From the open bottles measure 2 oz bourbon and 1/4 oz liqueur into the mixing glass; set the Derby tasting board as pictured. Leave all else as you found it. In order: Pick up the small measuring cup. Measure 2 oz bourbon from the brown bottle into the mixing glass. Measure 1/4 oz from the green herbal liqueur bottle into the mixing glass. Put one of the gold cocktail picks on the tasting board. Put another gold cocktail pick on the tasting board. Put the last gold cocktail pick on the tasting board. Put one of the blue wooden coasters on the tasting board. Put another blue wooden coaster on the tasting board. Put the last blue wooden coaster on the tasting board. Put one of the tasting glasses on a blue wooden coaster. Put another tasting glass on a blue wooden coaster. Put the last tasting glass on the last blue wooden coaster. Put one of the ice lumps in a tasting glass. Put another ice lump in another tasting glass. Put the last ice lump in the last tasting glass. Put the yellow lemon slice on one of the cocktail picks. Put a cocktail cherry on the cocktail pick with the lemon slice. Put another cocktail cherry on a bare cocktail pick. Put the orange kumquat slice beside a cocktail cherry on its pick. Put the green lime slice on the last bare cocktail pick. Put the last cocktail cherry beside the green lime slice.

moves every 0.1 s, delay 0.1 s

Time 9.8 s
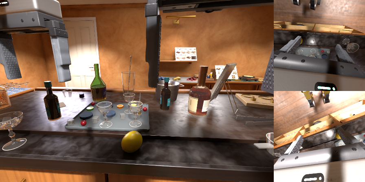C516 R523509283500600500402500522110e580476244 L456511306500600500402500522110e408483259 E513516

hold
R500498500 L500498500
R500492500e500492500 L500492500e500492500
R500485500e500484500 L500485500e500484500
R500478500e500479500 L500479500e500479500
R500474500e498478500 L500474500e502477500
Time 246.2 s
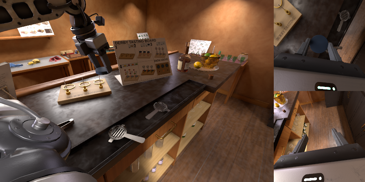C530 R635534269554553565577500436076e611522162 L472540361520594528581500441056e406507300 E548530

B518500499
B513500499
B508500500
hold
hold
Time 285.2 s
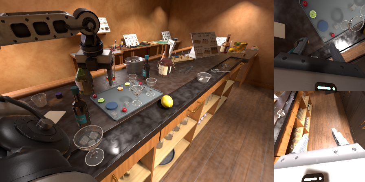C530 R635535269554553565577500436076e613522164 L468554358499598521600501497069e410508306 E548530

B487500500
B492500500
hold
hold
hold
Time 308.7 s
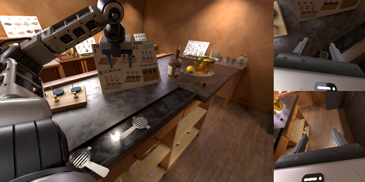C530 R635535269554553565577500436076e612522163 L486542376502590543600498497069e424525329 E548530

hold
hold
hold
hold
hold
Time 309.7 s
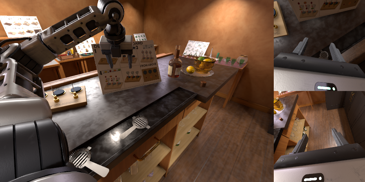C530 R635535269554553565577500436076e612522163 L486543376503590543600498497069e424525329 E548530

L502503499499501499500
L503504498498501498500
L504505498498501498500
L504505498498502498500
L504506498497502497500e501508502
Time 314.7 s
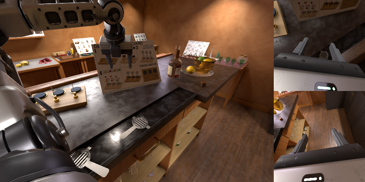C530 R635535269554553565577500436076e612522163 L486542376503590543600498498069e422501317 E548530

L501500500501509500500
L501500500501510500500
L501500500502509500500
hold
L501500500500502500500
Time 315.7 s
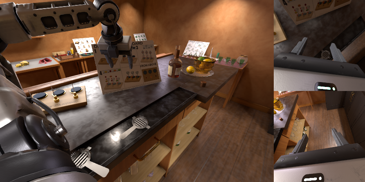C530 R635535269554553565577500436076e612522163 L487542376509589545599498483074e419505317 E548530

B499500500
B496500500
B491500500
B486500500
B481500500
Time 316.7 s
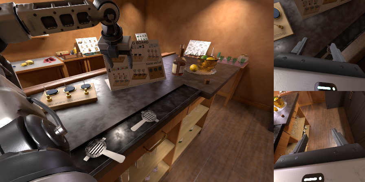C530 R635535269554553565577500436076e613522164 L487542376509589545599498483074e421505318 E548530

B456500500
B452500500
B448500500
B444500500
B442500500
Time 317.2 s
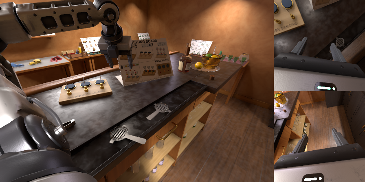C530 R635535269554553565577500436076e614522165 L486542376509589545599498483074e421505319 E548530

B439500499
B436500499
B433500500
B431500500
B429500499
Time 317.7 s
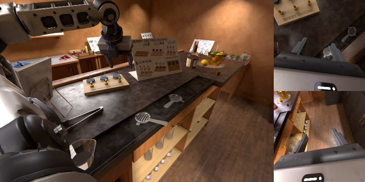C530 R635535269554553565577500436076e615522165 L487542376509589545599498483074e422505319 E548530

B427500499
B426500500
B425500500
B424500499
B423500499
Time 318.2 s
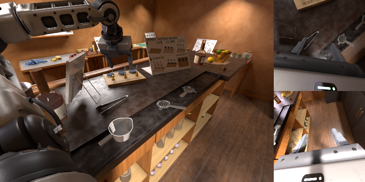C530 R635535269554553565577500436076e615522166 L487542376509589545599498483074e422505319 E548530

B423500500
B423500500
B424500500
B424500499
B425500499
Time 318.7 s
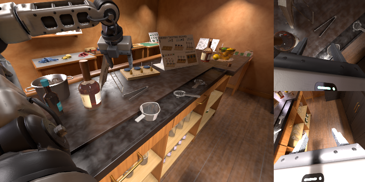C530 R635535269554553565577500436076e615522166 L487542376509589545599498483074e422505319 E548530

B426500499
B428500500
L500500501 B430500500
B432500500
B435500499
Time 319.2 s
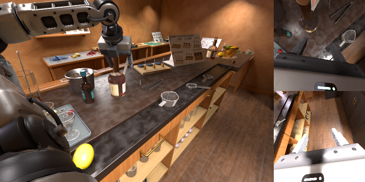C530 R635535269554553565577500436076e615522165 L486542376509589545599498483074e422505319 E548530

B437500499
B440500500
B443500500
B446500500
B449500500
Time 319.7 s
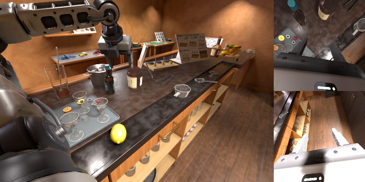C530 R635535269554553565577500436076e614522165 L487542376509589545599498483074e422505319 E548530

B453500500
B458500499
B462500499
B466500500
B470500500
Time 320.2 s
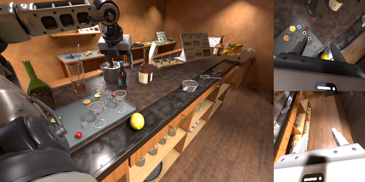C530 R635535269554553565577500436076e613522164 L486542376509589545599498483074e421505318 E548530

B474500500
B479500500
B484500500
B489500500
B493500500
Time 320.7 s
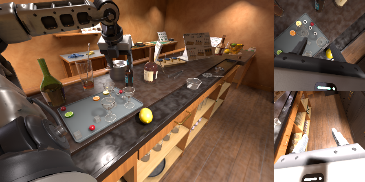C530 R635535269554553565577500436076e613522163 L487542376509589545599498483074e420505317 E548530

hold
hold
hold
hold
hold
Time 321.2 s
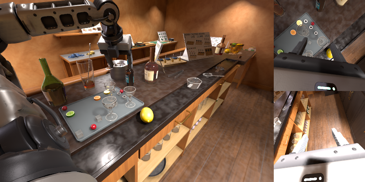C530 R635535269554553565577500436076e612522163 L486542376509589545599498483074e419505317 E548530

L505511501501505500500
L510524502502510500500
L514533503502514500500
L516536503502516500500
L515534502502515500500
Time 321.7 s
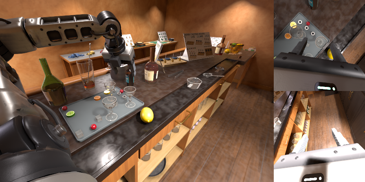C530 R635535269554553565577500436076e612522163 L491553377516588545595499468074e418510319 E548530

L512527502502512499500
L507515501502507499500
L503506500
hold
hold
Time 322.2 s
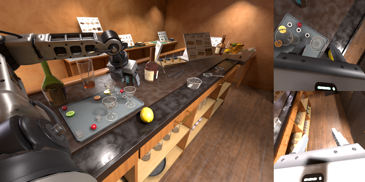C530 R635535269554553565577500436076e612522163 L495562378523586545589500455074e418517321 E548530

hold
hold
L500499501
hold
hold
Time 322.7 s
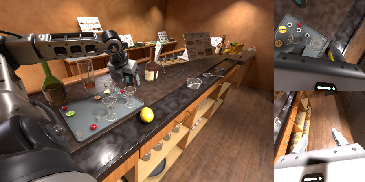C530 R635535269554553565577500436076e612522163 L495562378523586545589500455074e418517321 E548530

hold
L500508501
L500516501500500501500
L500520501
L500519501
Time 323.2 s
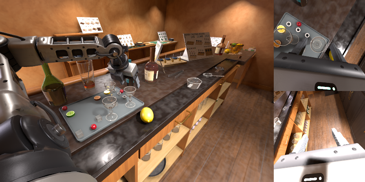C530 R635535269554553565577500436076e612522163 L495566378522587545589500455074e418518322 E548530

L500517500
L500515500
L500509500
L500504500
hold
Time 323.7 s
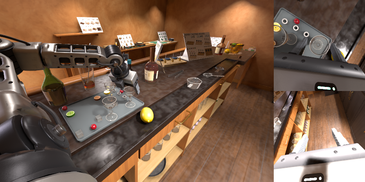C530 R635535269554553565577500436076e612522163 L495574379522587545589500455074e418519323 E548530

hold
L500500500499500500478
hold
L500500500500500500500
hold
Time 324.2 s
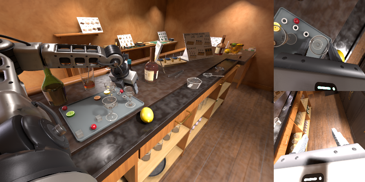C530 R635535269554553565577500436076e612522163 L495574379522587544589500455056e418520323 E548530

hold
hold
L500493500
L499486500
L498481500500499500500
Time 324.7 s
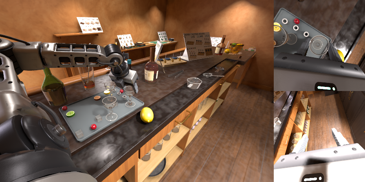C530 R635535269554553565577500436076e612522163 L495572378522587544589500455056e418519323 E548530

L496478499500497500500
L492469498500495500500
L488459497500494500500
L486454497500493500500
L487455497500493500500
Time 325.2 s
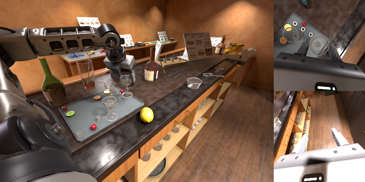C530 R635535269554553565577500436076e612522163 L491556378519587546592500462056e417514319 E548530

L489463497500494500500
L492472498500496500500
L496484499500498500500
hold
hold
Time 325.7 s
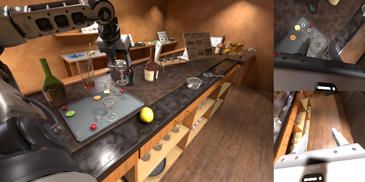C530 R635535269554553565577500436076e612522163 L487541376515587547595500469056e417508316 E548530

hold
hold
hold
hold
hold
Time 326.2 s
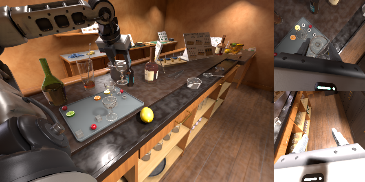C530 R635535269554553565577500436076e612522163 L487541376515587547595500469056e417507316 E548530

hold
B501500500
B505500500
L500500500 B510500500
B516500500
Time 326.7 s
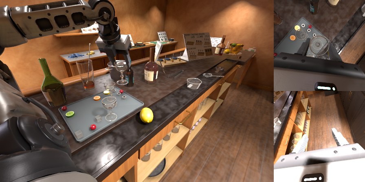C530 R635535269554553565577500436076e612522163 L487541376515587547595500469056e417508316 E548530

B521500499
B526500499
B531500499
B535500500
B540500500
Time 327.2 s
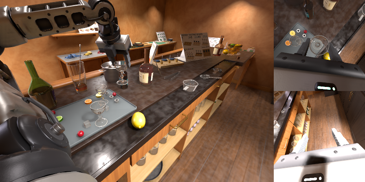C530 R635535269554553565577500436076e611522162 L487541376515587547595500469056e416508315 E548530

B544500499
B549500499
B553500499
B557500499
B560500498
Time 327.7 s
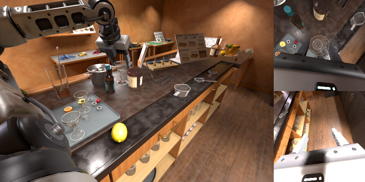C530 R635535269554553565577500436076e610522161 L487541376515587547595500469056e415508314 E548530

B563500498
B566500499
B568500499
B570500499
B572500498
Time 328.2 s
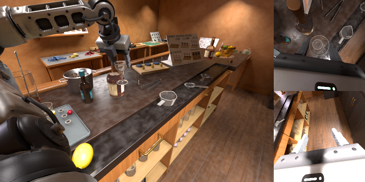C530 R635535269554553565577500436076e609522160 L487541376515587547595500469056e414507313 E548530

B574500498
B575500499
B576500499
B576499499
B576499498
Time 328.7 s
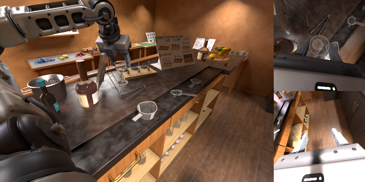C530 R635535269554553565577500436076e609522160 L487541376515587547595500469056e414507313 E548530

B576500498
B575500498
B574500499
B572500499
L500500499 B570500499
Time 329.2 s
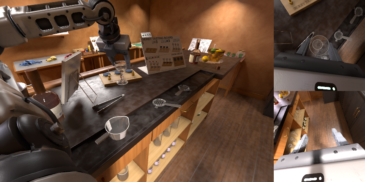C530 R635535269554553565577500436076e609522160 L487541376515587547595500469056e414507313 E548530

B568500498
B565500498
B562500499
B559500499
B556500499
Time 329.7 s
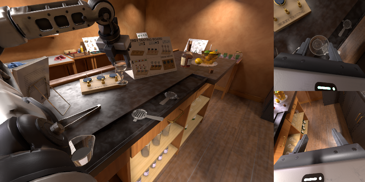C530 R635535269554553565577500436076e610522161 L487541376515587547595500469056e414508313 E548530

B553500499
B549500499
B544500499
B539500499
B534500499
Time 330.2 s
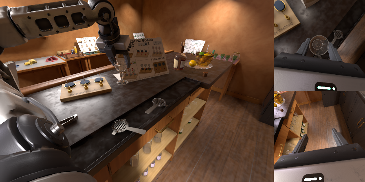C530 R635535269554553565577500436076e610522161 L487541376515587547595500469056e415508314 E548530

B530500500
B525500500
B520500500
B514500499
B509500500
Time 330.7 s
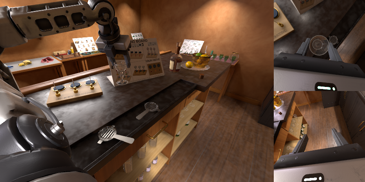C530 R635535269554553565577500436076e611522162 L487541376515587547595500469056e416508315 E548530

hold
hold
hold
L487500504500497500500
L474500509500493500500
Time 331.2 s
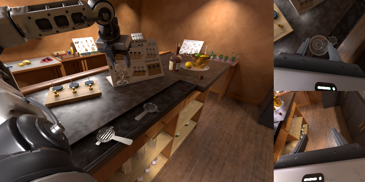C530 R635535269554553565577500436076e612522163 L486541376515587547595500469056e417508316 E548530

L461499514500490500500
L452499516500488500500
L449500517500487500500
L448500518500486501500
L448500518500486501500
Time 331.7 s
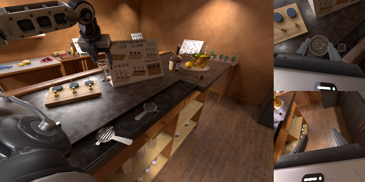C530 R635535269554553565577500436076e612522163 L463541384506587549599499489056e411509308 E548530

L449499517501487501500
L449499517501487501500
L448499517500487500500
L449500517500487500500
L449500517501487500500
